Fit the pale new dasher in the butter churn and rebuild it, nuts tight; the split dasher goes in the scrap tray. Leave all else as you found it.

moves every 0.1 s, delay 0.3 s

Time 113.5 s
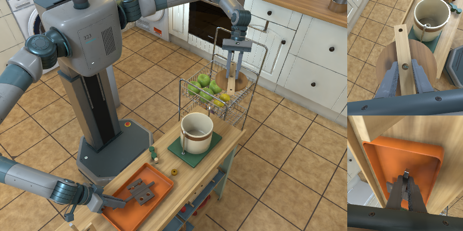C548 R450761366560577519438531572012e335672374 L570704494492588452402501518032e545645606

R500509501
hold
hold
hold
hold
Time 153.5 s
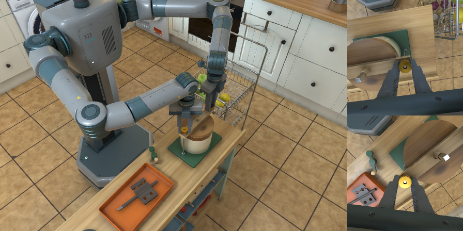C548 R512723429500600500596500471029e435660391 L543723464500600500587500549027e551642547

R499500500500516500500 L499499500499516500500
L498499501500506500500
R498498500500499500500 L498499501500499499500
R498498500500479500500 L498499500500479499500e499497496
R498498500500455500500e502495501 L499499500500455500500
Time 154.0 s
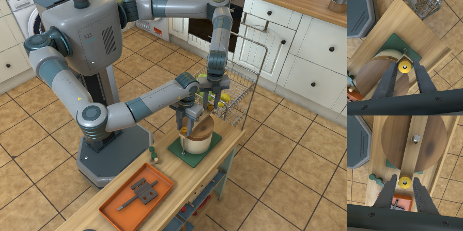C548 R512723429500600500579500439039e436661391 L543723464500600499599500515039e551643548

R499499500500436500500 L499498500500436500500
R499499500500428500500 L499498500500428500500
R499499501500425500500 L498499500500425500500
R499499501501425500500e501495500 L499499500499425500500e499497496
R498499500501424500500 L499499500499424500500
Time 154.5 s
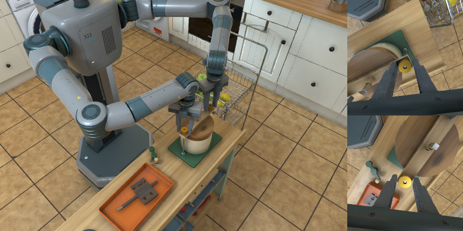C548 R512723428500600500600500493039e436660391 L543723464501600500574500568039e551641548

R498499500500424500500 L499499500499424500500
R498499500500424500500 L498499501499424501500
R499499500500425500500e501498501 L499499501499425501500e499496496
R499499500500425500500 L499499501500425500500
R499499500500425500500 L499499500500425500500
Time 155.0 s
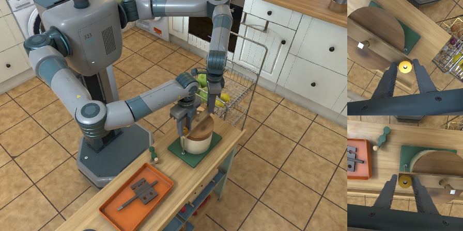C548 R512723429500600500554500584039e435658391 L543723464501600500476500597039e550640547

R499499500500424500500e501498501 L498499500500424500500
R499499500500424500500 L498499500499424500500
R499499501500424500500 L499499500499424500500
R499499501500424500500e501498501 L499499501499424500500
R498499501500424500500 L499499501500424500500
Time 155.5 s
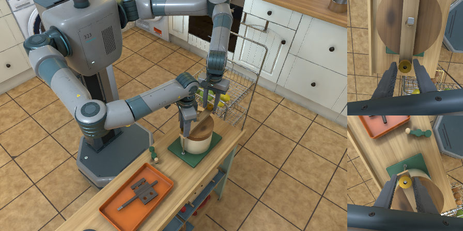C548 R512723428500600500443500582039e436657391 L543723464500600500401500515039e550638547

R499499500500425499500 L499498500500425500500e498493496
R498499500500425500500e500498500 L498499500500425500500
R499499500500425500500 L499498500499425500500
R499498500500424500500 L498498500499424500500
R499499500500424500500e501499501 L499499501500424500500
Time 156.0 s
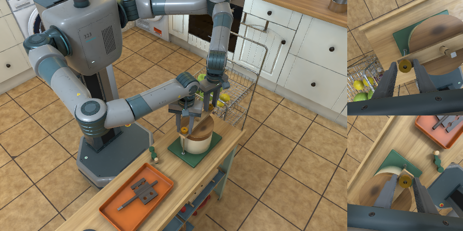C548 R512723429500600500401500489039e435656391 L543723464500600500439500421039e550636547

R499499500500424500500 L499499500500424500500
R498499500500424500500 L499499500500424500500
R498500500501425500500e502498501 L499499500500425500500
R498499500501434500500 L499499500500434500500e497494495
R499499500500447500500 L499499500500447500500
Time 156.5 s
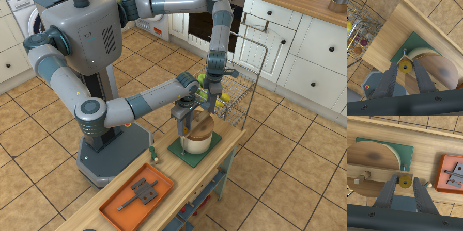C548 R512723429500600500462500407039e436655391 L543723464500600500541500409039e549633546

R499498501500465499500 L498498500500466500500
R499499501 L498499500500482500500
hold
R499499500500498500500
L499499501
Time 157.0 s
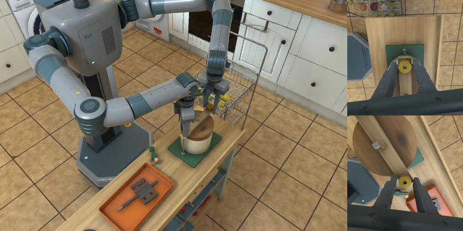C548 R512723429500600500521500402039e435654391 L543723464500600500585500447039e549631545

hold
hold
R499499501500500500461 L499499500500500500461
L499499500
hold
hold
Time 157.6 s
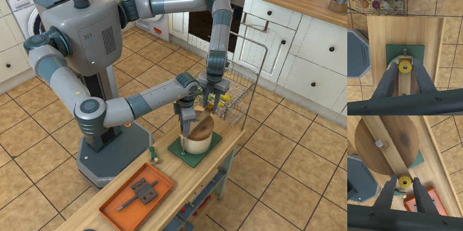C548 R512723428500600500522500403039e435654391 L543723464500600500586500448028e549631545

R498499500500507500500 L499499500500507500500
R498499500500529500500 L499499500500528500500
R498499500500551500500 L499499500500551500500
R499499500500567500500e501501501 L499499500500567500500
R499499500500573500500 L499499500500573499500e502509501
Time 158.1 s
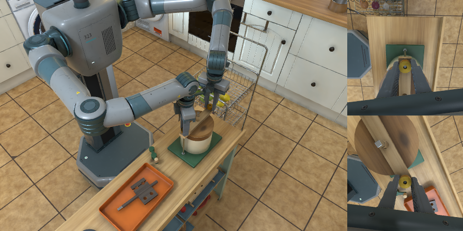C548 R512723429500600500514500401029e436655391 L543723464500600500581500441027e549631545

R499500501500575500500 L499499500500575499500
R499500501500576500500 L499499500500576499500
R499500501500576500500 L498499500500576499500e501507499
R499500501500576500500 L498499500500576499500
R499500501500576500500 L498499500500576499500
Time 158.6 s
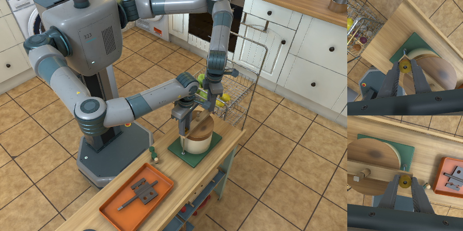C548 R512723428500600500424500435029e436655391 L543723464500600500495500400027e550635546

R499500501500575500500e501503501 L498499500500576499500
R499500501500575500500 L499499500500576499500e500505497
R499500501500575500500 L499499500500575499500
R499500501500576500500 L499499500500575499500
R499500501500576500500 L499499500500576499500
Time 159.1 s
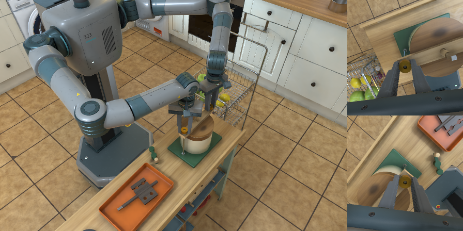C548 R512723428500600500406500535029e435656391 L543723464500600500410500457027e550637547

R499500501500576500500 L499499500500576499500
R499500500500576500500e502504502 L499499500500576499500e500505498
R499500500500576500500 L499499500500575499500
R499500500500576500500 L499499500500576499500
R499500500500576500500 L499499500500576499500
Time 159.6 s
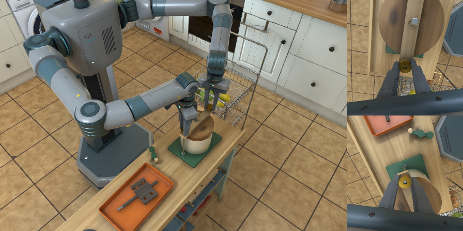C548 R512723428500600500486500599029e435658391 L543724464500600500419500559027e550640547

R499500500500575500500e502504502 L499499500500576499500e500504498
R499500500500575500500 L499499500500576499500
R499500500500575500500 L499499500500575499500
R499500500500576500500 L499499500500575499500
R499500500500576500500e502504502 L499499500500576499500e500504499
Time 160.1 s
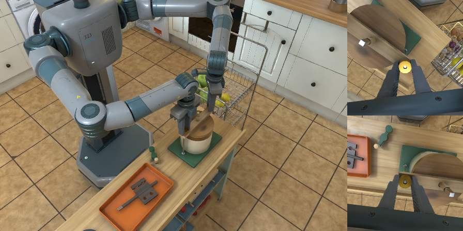C548 R512723429500600500580500560029e435659391 L543724464500600500513500599027e551641547

R499500500500574500500 L499499500500574499500
R499500500500563500500 L499499500500563499500
R499500500500549500510 L499499500500548499512
R499499500500530500500 L499499500500529499500
L499499500500515500500
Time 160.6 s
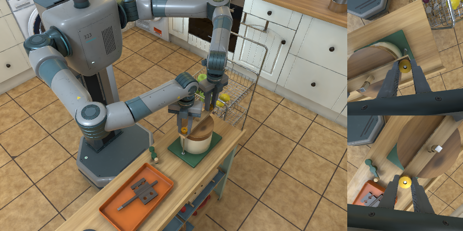C548 R512723429500600500592500461029e435660391 L543724464500600500592500540027e551643548

hold
R498499500500497500500 L498498501500497500500
R498499500500476500500 L498499501499476500500e500499499
R498499500500453500500 L498499501499453500500
R499499500500435500500 L499499500500435500500
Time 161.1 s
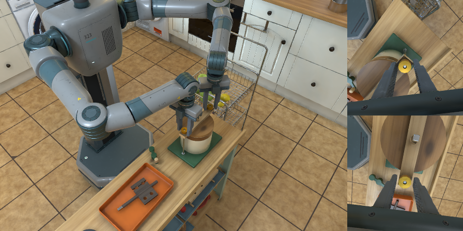C548 R512723429500600500579500439039e435661391 L543724464500600500599500515039e551643548

R499499500500427500500e502495501 L499499500500427500500e499498497
R499499500500425500500 L499499500500425500500
R499499500500425500500 L499499500500425500500e499496498
R498499501500425500500 L498498500499425500500
R498499501500424500500 L498498500499424500500
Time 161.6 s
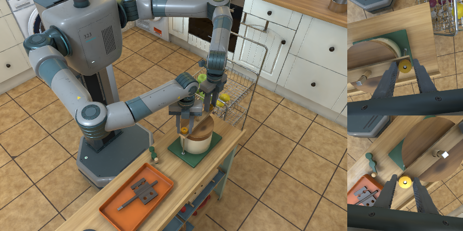C548 R512723428500600500599500517039e435660391 L543724464500600500556500583039e551642548

R499499500500424500500e502496501 L498499500499424500500e499496496
R499499500500424500500 L499499501500424500500
R499499500500425500500 L499499500500425501500
R499499501500425500500 L499499500499425500500
R499499500500424500500e502497501 L499499500499424500500e499496496
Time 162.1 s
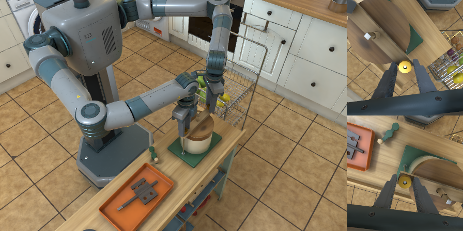C548 R512723428500600500522500598039e435658391 L543724464501600500445500584039e550640547

R499499500500424500500 L499499500499424500500
R498499500500424500500 L499498500499424500500
R498499500500425500500 L498499501500425500500
R499499500500425500500e501497501 L498499501500425500500e499497497
R499499500500424499500 L499499500500424500500
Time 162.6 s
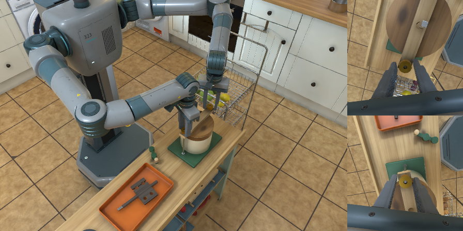C548 R512723429500600500425500566039e436657391 L543724464501600499400501492039e550638547

R499499501500424499500 L499499500499424500500e498493495
R498499500500424500500 L499499500499424500500
R499499500500425500500 L499499500499425500500
R499499500500425500500e503497502 L498499501500425500500
R499499500500424500500 L499499501500424500500
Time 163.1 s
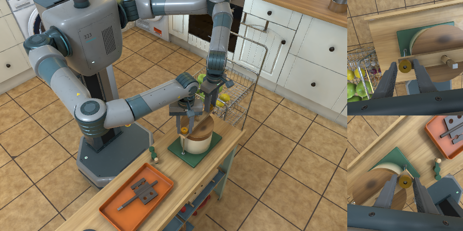C548 R512723429500600500406500466039e435656391 L543724464501600499459500409039e550635547

R499499500500424500500 L499498500500424500500
R498498501500425500500 L499498500499425500500e498493496
R499499501501435500500 L498499500499435500500
R499499500501448500500 L498499500500448500500
R499499500501467499500 L498499500500467500500
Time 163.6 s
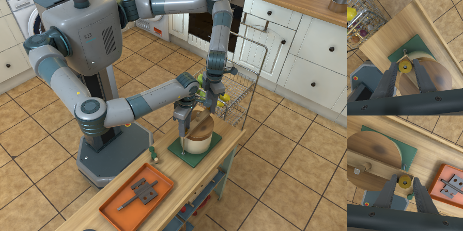C548 R512723428500600500474500403039e436655391 L543724464501600500552499415039e549633546

R498499500500483499500 L499499500500483500500
hold
hold
hold
R499499500500500500461 L499499501500500500461
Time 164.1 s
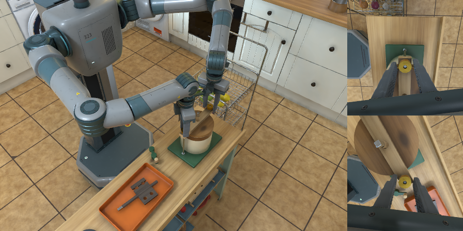C548 R512723428500600500522500403039e435655391 L543724464501600500586499449039e549631546

hold
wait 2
R499499500500502500500 L499499500500502500500
R499499500500519500500e503498502 L499499500500519500500
R499499500500542500500 L499499500500543500500
R499499500500562500500 L499499500500562500500
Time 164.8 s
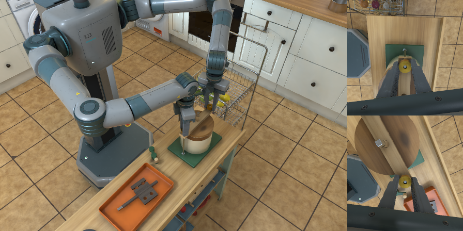C548 R512723428500600500522500403029e435655391 L543724464501600500586499449028e549631546

R499499500500572500500 L499499500501572500500e501508498
R499499500500575500500 L499499500501574499500
R499499500500576500500e501501501 L499499500500575499500
R499499500500576500500 L499499500500575499500
R499499500500576500500 L499499500500576500500e501507499
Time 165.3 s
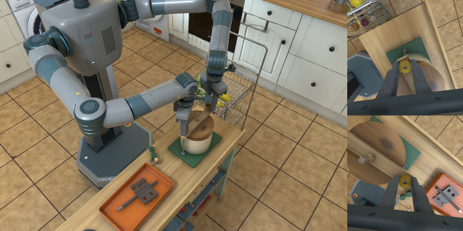C548 R512723429500600500456500410029e435656391 L543724464500600500535500406028e549634546

R499499500500575500500 L499499500500576500500
R499499500500575500500 L498499500500576500500
R499499500500576500500 L498499501501576500500
R499499500500576500500e500503501 L498499501501576499500e500506497
R499499500500576500500 L499499501501576499500
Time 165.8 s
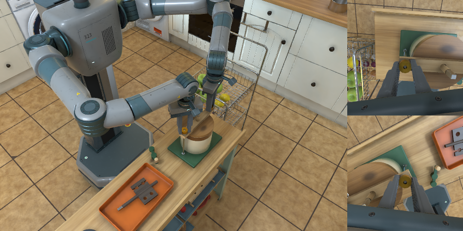C548 R512723429500600500400500495029e435656391 L543724464500600499434500425027e550636547

R499499500500576500500 L499499501501576499500
R499499500500576500500e501502501 L499499501500575499500
R499499500500576500500 L499499500500575499500
R499499500500575500500 L499499500500575499500e500504497
R499499500500575500500 L499499500500576499500
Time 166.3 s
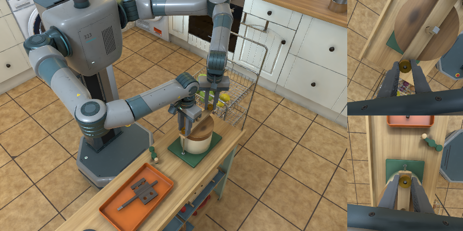C548 R512724429500600500448500585029e435657391 L543724464500600499402500522027e550639547

R498499500500575500500 L499499500500576499500
R499499500500576500500 L499499500500576499500
R499499500500576500500e502504502 L499499500500576499500e500504499
R499499501500576500500 L499499500500576499500
R499499501500576500500 L499499500500576499500
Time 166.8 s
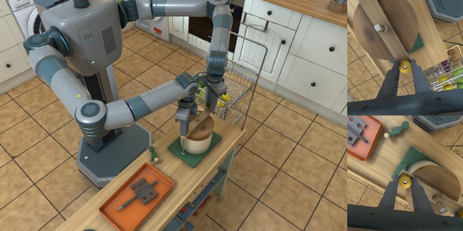C548 R512724428500600500550500587029e435659391 L543724464500600500472500596027e551641548

R499499501500576500500 L499499500500576499500
R499499501500575500500e502504502 L499499500499575499500e500503499
R499499501500567500500 L499499500499567499500
R499499501500555500510 L499499500499555499512
R499499501500537500500 L499499500499537499500
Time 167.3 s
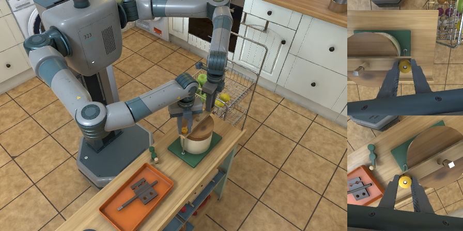C548 R512724428500600500600500498029e435661391 L543724464500600500571500570027e551643548

R499499500500520500500 L499499500500520499500
R498499500500493500500 L498499500500493500500
R498499500500464500500 L498499500500465500500
R498499500500441500500e501496501 L498499500500442500500e499499498
R499499500500430500500 L499499501500430500500
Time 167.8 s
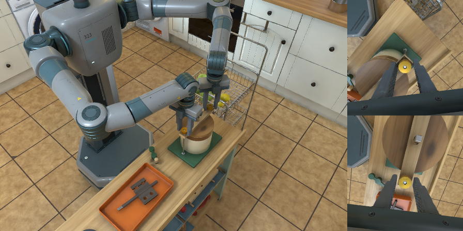C548 R512724429500600500580500440039e435661391 L543724464500600500599500516039e551643548

R499499500500426500500 L499498501500425500500
R499499500500425500500 L499499500499424500500e499496497
R498499500500424500500e502496501 L499499500499424500500
R498499500500424500500 L499499500499425500500
R498499500500424500500 L498498500500425500500
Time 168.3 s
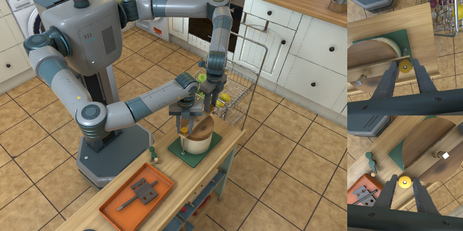C548 R512724428500600500598500519039e435660391 L543724464500600500555500584039e551642548

R499499501500425500500e503496502 L498499501500424500500
R499499500500425500500 L499499500500424500500
R499499500500425500500 L499499500499424500500
R499499500500424500500 L499499500499425500500e499496498
R499499500500424500500e500497500 L499499500499425500500
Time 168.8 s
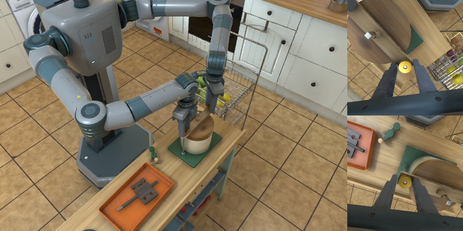C548 R512724429500600500531500595039e435658391 L543724464501600500453500588039e550640547

R499499501500424499500 L499498500499424500500
R498499501500424500500 L498499501499424500500
R498499500500424500500e501497501 L498498501500424500500e499496497
R499499500500424500500 L499499501500425500500
R499499500500425500500 L499499500500425500500
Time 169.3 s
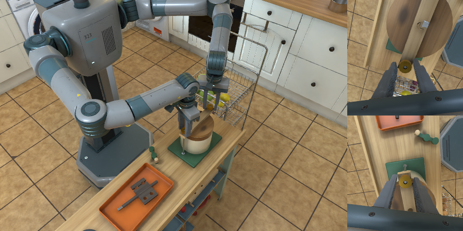C548 R512724429500600500424500564039e435657391 L543724464501600500401501490039e550638547

R499499500500425500500 L499499500499424500500e499496497
R499499500500425499500 L499499500499424500500
R499499500500424499500e500498500 L499498500499424500500e498492496
R498499500500424499500 L498499501500424500500
R498499500500424500500 L498499500500425500500
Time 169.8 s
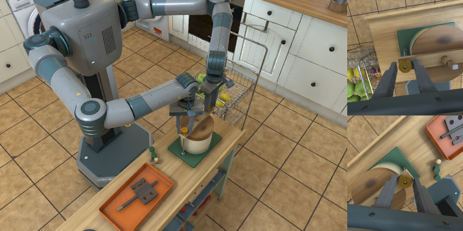C548 R512724429499600500403499474039e436656391 L543724464501600500452500412039e550636547

R499498500500425500500 L498499500500425500500
R499499501500430500500e503497502 L499499500500430500500
R499499501500442500500 L499499501500442500500
R499499501500459500500 L499499500499459500500
R498499500500477500500 L499499500499477500500
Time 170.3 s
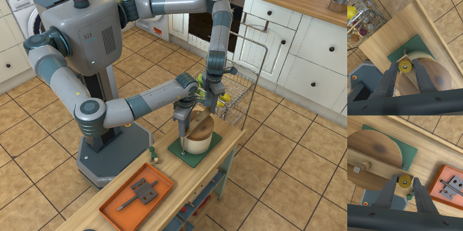C548 R512724428500600500476500403039e435655391 L543724464501600500553500415039e549633546

hold
hold
hold
hold
R499499501500500500461 L498498500500500500461
